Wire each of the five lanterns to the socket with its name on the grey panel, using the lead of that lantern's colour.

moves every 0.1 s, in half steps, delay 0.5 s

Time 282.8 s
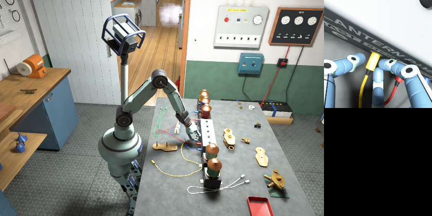C535 R571788563553584489489494401018t500468646i508505647m492505646e497660563

R405486426524508522500
R410496422529508522500
R423502431519488520500
R437502440507466514500
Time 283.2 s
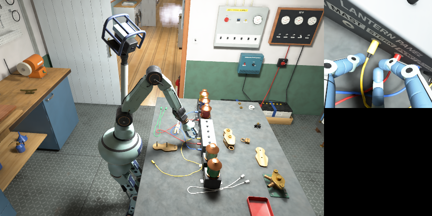C535 R562779561551585492495494400018t500468646i508505647m492505646e488653561

R450504453498454510500
R463504465494448505500
R466502468493446504500
R467500469495446503500
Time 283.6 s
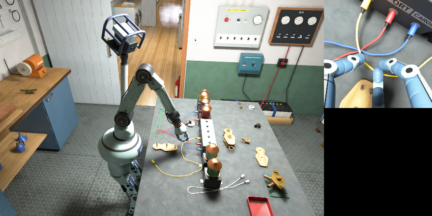C535 R542776547538592506492510401018t500468646i508505647m492505646e475646552

R467500469496446502500
R470502470498448501500
R470502470500448500500
R470500470499446498500
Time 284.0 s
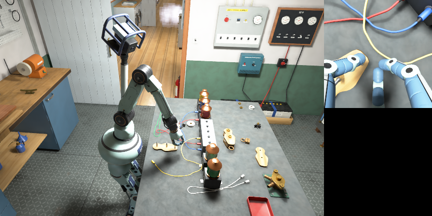C535 R532777538528595517527509404018t500468646i508505647m492505646e472645545

R470500470499446498500
R468500471501446497500
R467502469504448498500
R466500468505448497500
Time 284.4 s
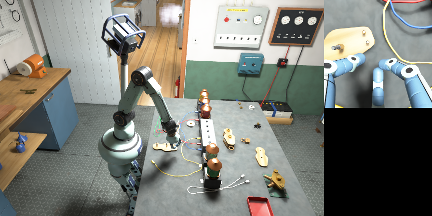C535 R524777531519595524563507422018t500468646i508505647m492505646e471645541

R466502468507446496500
R466504468507446496500
R463506467510448497500
R460506464512448496500
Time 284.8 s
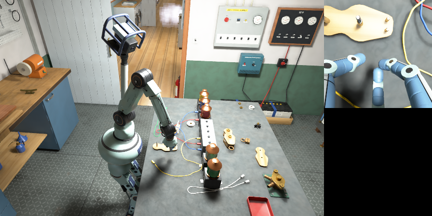C535 R517777525510594531589506454018t500468646i508505647m492505646e472647536

R459510462515450495500
R455514460518450496500
R455520460519454497500
R458522461519462497500
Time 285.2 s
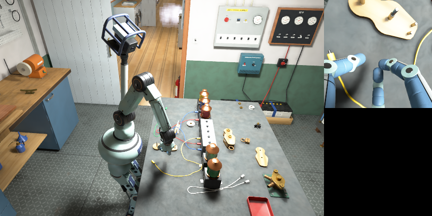C535 R509777518498592538600505493018t500468646i508505647m492505646e474649530

R468520471515474499500
R477516480509484500500
R488510490504492500500
hold
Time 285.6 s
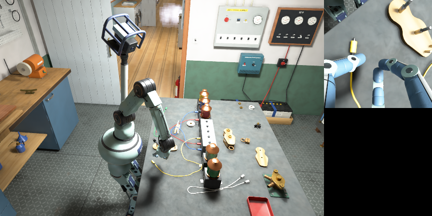C535 R499779510485587547595500531018t500468646i508505647m492505646e477654521

R500500500
hold
R499502503
R495510513500496500500
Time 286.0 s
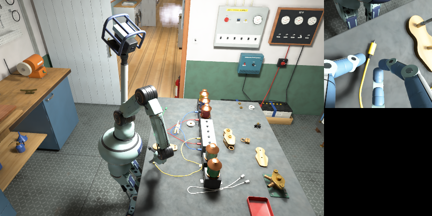C535 R493783504477582552588495547018t500468646i508505647m492505646e479661511

R490518525500492500500
R487530533500486500500
R486540534498482501500
R490542525498486501500
R495534509500494500500
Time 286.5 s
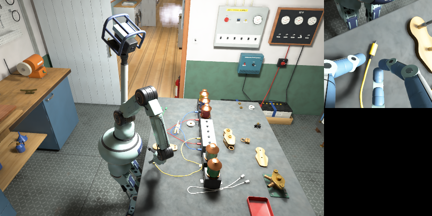C535 R493783504477582552588495547018t500468646i508505647m492505646e479661511

R498526501
R500518500
R502510499
Rm498500501
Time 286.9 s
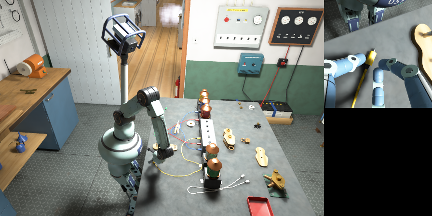C535 R490790510471582550583495556018t500468646i508505647m492505646e483663512

Rm496500502
Rm495500503
R500506500t500504500i495497500m502498501
R500508500
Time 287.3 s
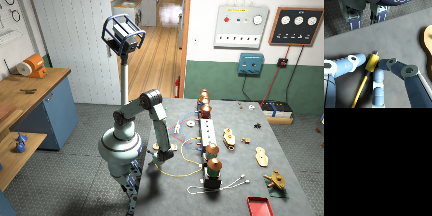C535 R489795511470582549581495558017t500468646i508505647m493505646e486666510

Rt500504500m503497500
Rt500504500m502498500
R503510501t500504500
R503512501t500505500
R503514501t500505499i489495494m507495496
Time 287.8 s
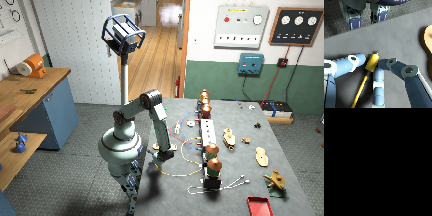C535 R489795511470582549581496558016t500469646i508505647m494505646e486666510

Rt500516494i476488483m519488485
R504514503t500525488i466483470m529483473
Rt500526487i464484467m531484470
Rt500524489i465485469
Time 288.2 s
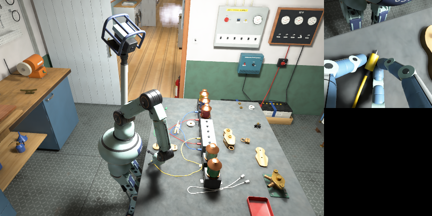C535 R489795511469582548581496558013t500470646i508503649m495503647e486667510

Rm530485472
hold
R504508503t500522490i466485470m529485473
R504498503t500521491i467486473m528486476
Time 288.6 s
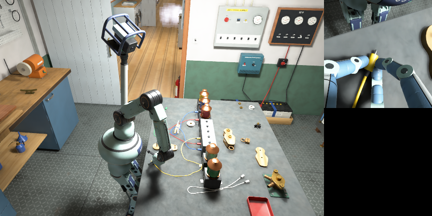C535 R489796511469582548581497558007t500475644i506499647m497500645e486667510

R504484503t500520492i469487474m527486477
R504456507497498495500t500517493i471488478m524488480
R505432515494496492500t500511496i477491484m519491486
R512410532488494486500i477491485m519491487
R519396547483492479500t500512495i476491483m520490485
R521390556480492474500i476491484m520490486
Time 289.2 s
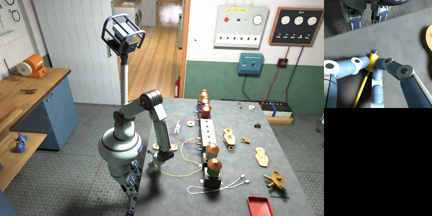C535 R489796511469582548581496558006t500476644i506499647m497500645e486667510

R526392565478494469500t500515494i474490481m522489483
R534402573480494465500t500517493i472488479m524488481
R542410580484494463500i471488477m525487479
R552418583490498462500t500517492
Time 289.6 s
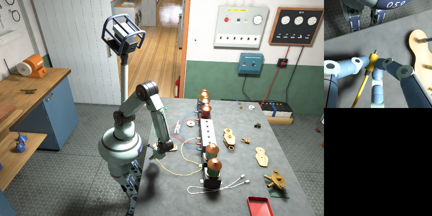C535 R491782515474586543579494561007t500475645i506499647m496500646e478654521

R560428589497500463500
R563438591505506464500
R569444595513512467500
R571456594520518472500
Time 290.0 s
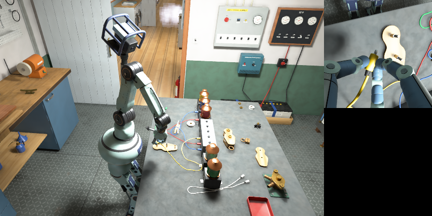C535 R497760529493596527573487567007t500475645i506499647m496500646e453639549

R574464595527524478500
R573474593532530484500
R573484593536536491500
R566496588537538497500
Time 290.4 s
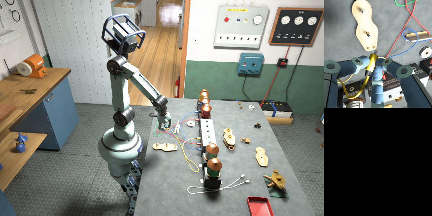C535 R510744548520595522568470567007t500476645i506499647m496500646e430637561

R561506583538540504500
R557516579535542507500t500517493
R554522574532544511500
R552530573529544513500
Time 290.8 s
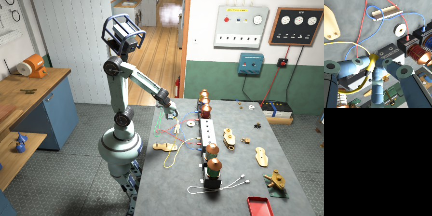C535 R525736568540586532571449548007t500476645i506499647m496500646e428637557

R549536576524542513500
R552546588510530506500
R552554601492514497500
R544550594483504493500
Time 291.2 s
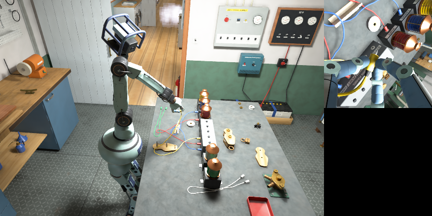C535 R539736587549577539581443511006t500476645i506499647m496500646e439637555

R535542588484502490500
R529540590491514491500
R527540594502530495500
R522538585512542501500
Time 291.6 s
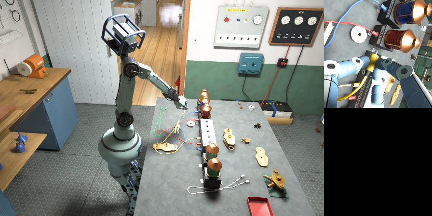C535 R550743604555575536584450478007t500476645i506499647m496500646e455639559

R515532571518546505500
R511528562522548505500t500515494i474489481m523489483
R509526558524550504500t500516493i472488479m524488481
R507526559522550505500t500517492i471487477m525487479
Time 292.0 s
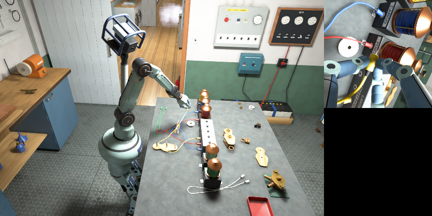C535 R558753623561575525579443479007t500476645i506499647m496500646e470645572

R507526559522548505500
R505526560524548504500t500512495i477491484m520490486
R506526562524548504500t500511496i478491485m519491487
R506526562524548504500
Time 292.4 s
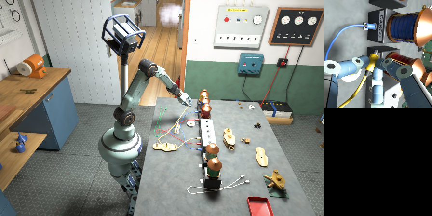C535 R562760639566574512568449447007t500476645i506499647m496501646e478653587

R508528561524548504500
R510532564526548503500
R511536568526544503500
R515542571521538503500
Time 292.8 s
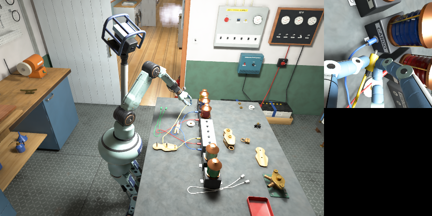C535 R563765652565576500543463417007t500476645i506499647m496501646e482662600

R518550572519530502500
R520554559512516501500
R524548539
R523538520
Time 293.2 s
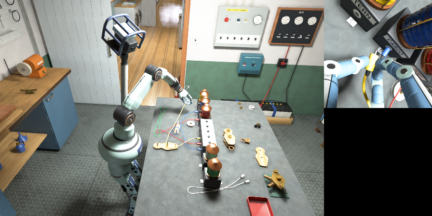C535 R565771665561579491510481402007t500476645i506499647m496501646e486675612

R518526505i477491485
R509514500t500514494i475490482m521489484
R503504501502500499500t500516493i473488480m524487482
Rt500511496i477491485m519490487
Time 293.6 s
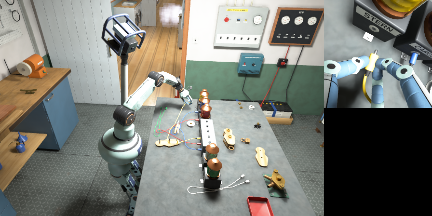C535 R568782680557581488488494401007t500475645i506499647m496501646e489693623

hold
R502500499t500512495i477491484m519490486
R513498498502504499500t500513495i476490484m520490486
R521494498502506499500
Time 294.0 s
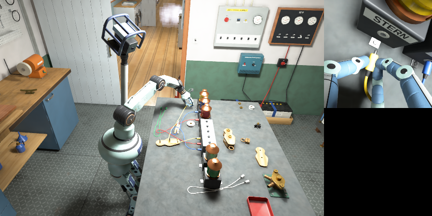C535 R572788682557581488488494401007t500476645i506499647m496501646e492701625

R526494498504506498500m520489485
R524496499504506498500i475490483
R519498497
R513500498
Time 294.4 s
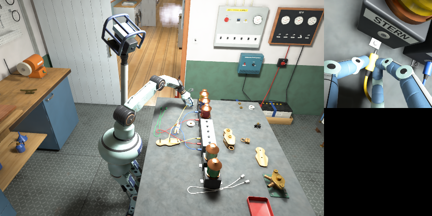C535 R572788682557581489488495401007t500476645i506499648m496501646e492701625

R509500500
R507500501
Rt500515494i473489481m523488483
Rt500517493i471488478m525487480
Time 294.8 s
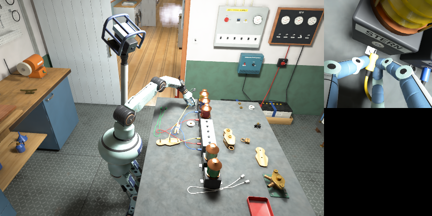C535 R577787682557581488483497401007t500476645i506499648m496501646e494705625

Rt500519491i469487475m527485477
hold
Ri469486475m528485477
hold
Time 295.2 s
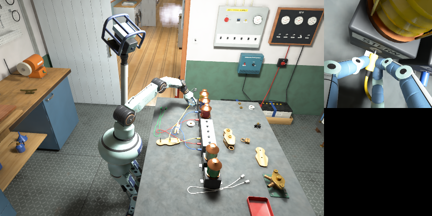C535 R579787682558581488483497402007t500476645i506499648m496501646e494707625

hold
R506500499
R508500498
R511502499
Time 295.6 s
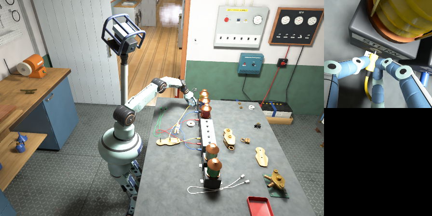C535 R580787682558581488483497401006t500477645i506499648m496501647e494707625

R511502499
hold
R508500498
R506502499
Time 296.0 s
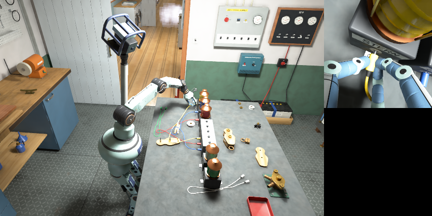C535 R580787682558581488483497402006t500477645i506499648m497501647e495707625

R502502499
R500502500
R500502500
hold
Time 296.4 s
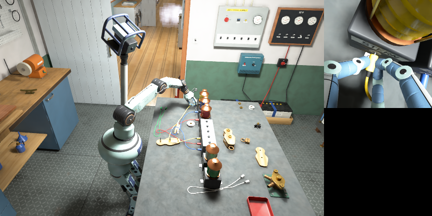C535 R580787682557581488483497401006t500477645i506499648m496502647e495708625

hold
Rt500493500i503506500m494504500
Rt500490500i504507500
Rt500488500
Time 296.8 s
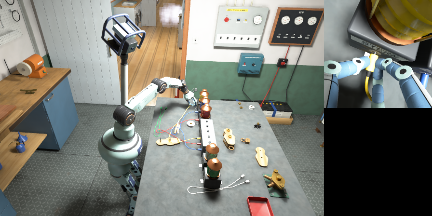C535 R580787682558581488483497401006t500477645i506499648m496502647e495707625

R498500501t500493500i503504499m496502500
Rt500501501i501501499
Rt500504501
Rt500504502
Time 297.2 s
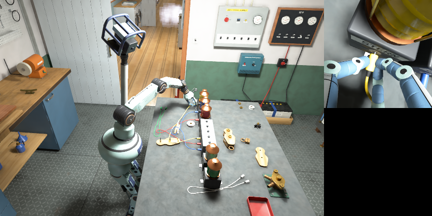C535 R580787682558581488483497402009t500475644i507501648m495503647e495707625

hold
hold
hold
hold
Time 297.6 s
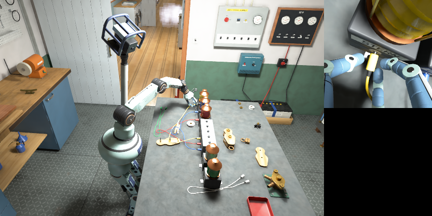C535 R580787682558581488483497402021t500467645i510506647m490506646e495707625

R499502498
R497504499
R497504499
R496504502
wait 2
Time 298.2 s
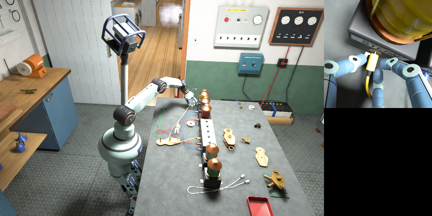C535 R580787682558581488483497402019t500470647i510506647m490506646e495707625

hold
Rt500505500i496498500m504498500
hold
Rt500505500i496498500m504498500
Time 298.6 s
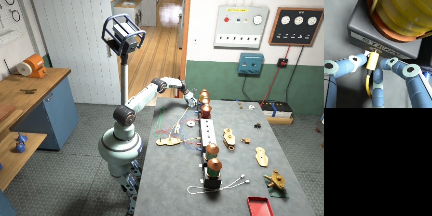C535 R579788682558581488483497402019t500470647i510506647m490506646e495707625

Rt500505500i496498500m504497500
Rt500501499i499499499m501499499
Rt500512495i486492490m515492490
Rt500521490i475486479m526485479
Rt500527485i468482470m532482470
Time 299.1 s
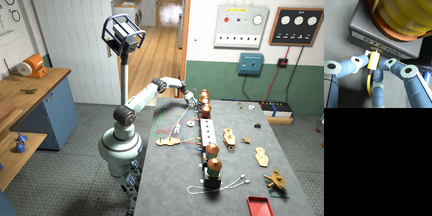C535 R579788682558581488483497402012t500474647i507504647m492504647e494707625

R500500500i469483471
Rt500526486
Ri469483472m530483472
R500500500t500527485i467482469m532482469
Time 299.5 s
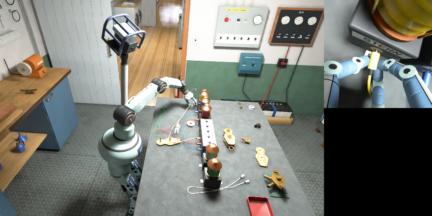C535 R579788682558581488483497402008t500477646i506503646m494503646e494707625

R503500501t500531482i464480463m535480463
Rt500534478i462479457m538478457
R507500501t500535477i461478454m539478454
R509500500
R511500499
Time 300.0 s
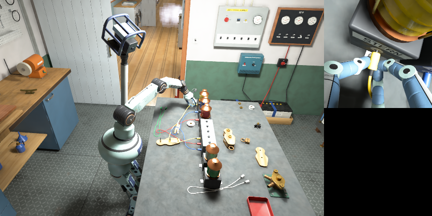C535 R580788682558581488483497402006t500478645i505502645m495503646e494707625

R515500499
R517500498t500533478i462477455
R519500497
R516500496
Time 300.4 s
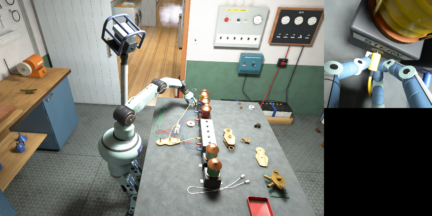C535 R580788682557581488483497402005t500479645i504503645m495503645e495708625

hold
R513500496
hold
hold
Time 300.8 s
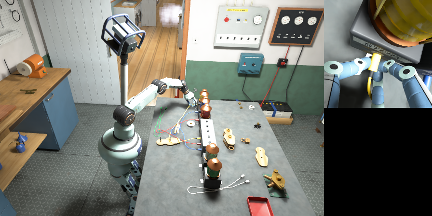C535 R581788683557581488483497401005t500480644i504503645m494503646e495710626

hold
R515500495
R518500496
hold
hold
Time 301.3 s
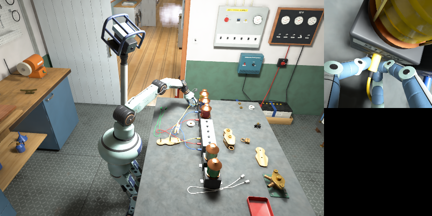C535 R581788683557581488483497401005t500480644i503503645m494502646e495711626

R511498495
R504498496
R502500495
R500498496
hold
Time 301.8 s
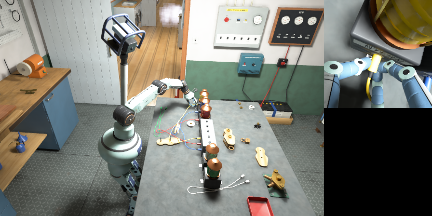C535 R582788683557581488484497401005t500480644i502504645m494502646e495711626

hold
Rt500517490i474484476m528485475
R501500497t500484500i505502502m497503501
Rt500479499
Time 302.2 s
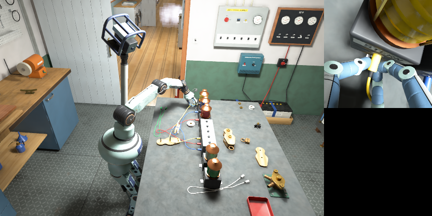C535 R581788683558581488483497401005t500480644i503503645m494502646e495710626

Rt500479499
Rt500491501
R500500500t500505502
Rt500510502
Rt500509501
